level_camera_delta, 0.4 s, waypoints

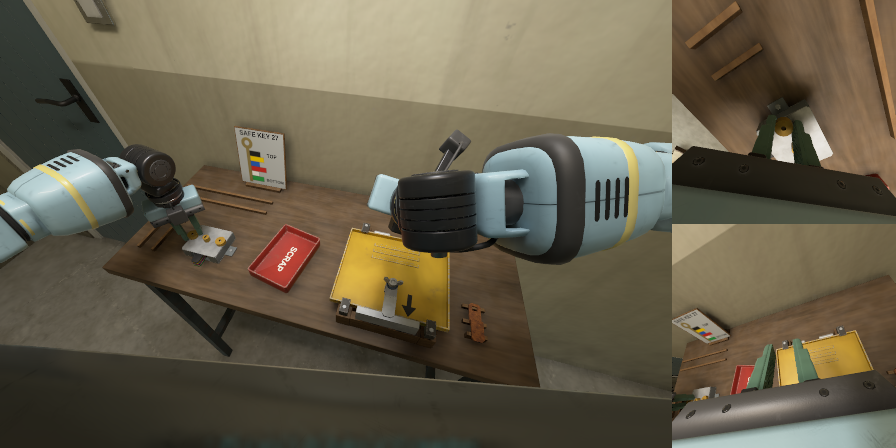R 109 320 338, 6 65 76, 95 19 -23, 26. L -369 526 431, 0 100 0, 85 0 53, 24. Base. Camera 1421, 0 75 66, 100 0 0

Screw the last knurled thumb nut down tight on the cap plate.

R500500499 L500498499500501500510 B500500500
